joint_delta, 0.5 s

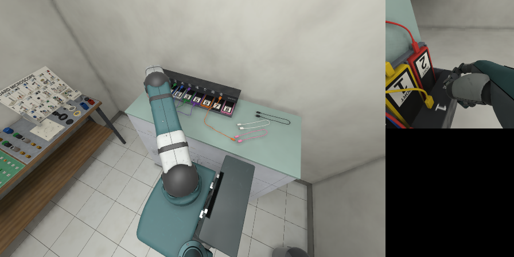R joints 49 65 57 0 -60, 578 -638 119, -7 -72 -69, 100 -9 0, 0, tips 33 80 94, 29 114 120, 5 40 69. Torso joints 863. Base. Head -66 55. Camera -31 107 784, 23 -52 -82, -91 -41 0

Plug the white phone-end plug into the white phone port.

R525424658422562500t500499500i500497502m500500495 B500500500
